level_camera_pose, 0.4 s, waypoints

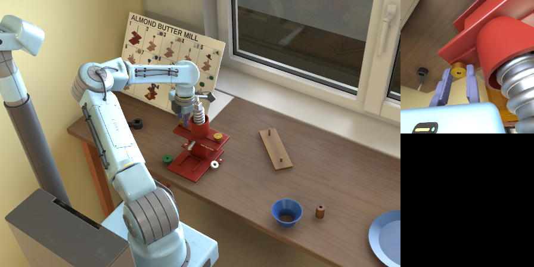R -137 1170 1305, -10 99 -6, 52 0 -85, 27. Camera 1295, -5 68 73, 100 7 0
R466792576490599494552500415027

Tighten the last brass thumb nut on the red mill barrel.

R467792576494599489570497429045
